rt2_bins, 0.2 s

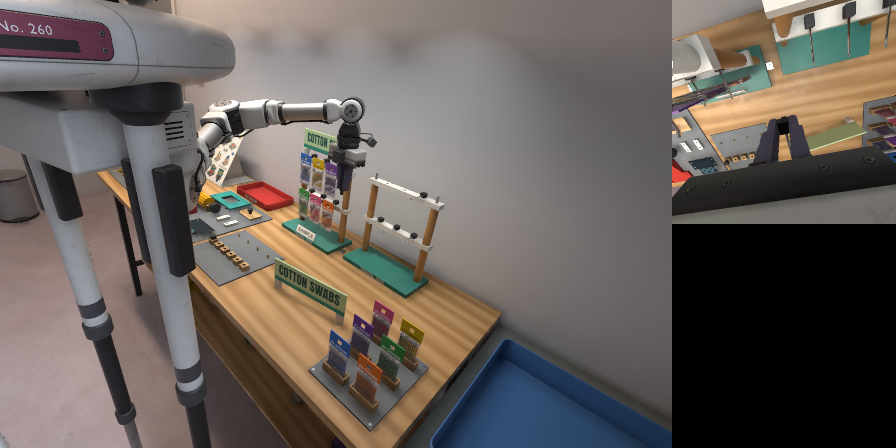R 697 -181 1060, -1 1 -100, -31 -95 0, 15. Base. Camera -168 -572 1404, 81 37 -45, 46 -88 10

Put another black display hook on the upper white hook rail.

0 141 97 142 128 128 128 255 128 128 128
